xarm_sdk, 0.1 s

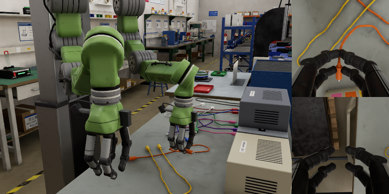R 360 -442 190, 0 0 -100, 0 100 0, 19, tips 19 -17 146, 18 17 147, -18 17 147, -18 -17 147. L 408 -73 87, -2 0 -100, 19 98 0, 0, tips 19 2 146, 18 -7 145, -18 -13 145, -18 8 144. Base. Camera 657 -895 487, -40 88 -25, 91 41 -2
right.set_servo_cartesian([360.4, -441.8, 190.3, 179.9, 0.2, -179.9])
right.set_gripper_position(125)
right.move_thumb(18.8, -17.3, 146.4)
right.move_index(18.4, 17.2, 146.6)
right.move_middle(-18.4, 17.1, 146.8)
right.move_ring(-18.4, -17.1, 146.5)
left.set_servo_cartesian([408.4, -73.2, 87.4, -179.8, -1.4, 169.0])
left.set_gripper_position(0)
left.move_thumb(18.7, 2.3, 145.8)
left.move_index(18.4, -6.7, 145.2)
left.move_middle(-18.4, -13.3, 145.2)
left.move_ring(-18.4, 8.4, 144.4)
base.move(0.0, 0.0, 0.0)

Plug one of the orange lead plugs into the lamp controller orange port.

right.set_servo_cartesian([360.4, -441.9, 190.1, 180.0, 0.2, -179.9])
right.set_gripper_position(124)
right.move_thumb(18.8, -16.8, 146.4)
right.move_index(18.4, 16.8, 146.5)
right.move_middle(-18.4, 17.4, 146.9)
right.move_ring(-18.4, -17.4, 146.6)
left.set_servo_cartesian([450.3, -67.1, 85.7, -179.8, -1.4, 176.5])
left.move_thumb(18.7, -26.9, 124.8)
left.move_index(18.4, 32.7, 116.1)
left.move_middle(-18.4, 26.8, 118.6)
left.move_ring(-18.4, -30.0, 117.8)
base.move(0.0, 0.2, 0.0)
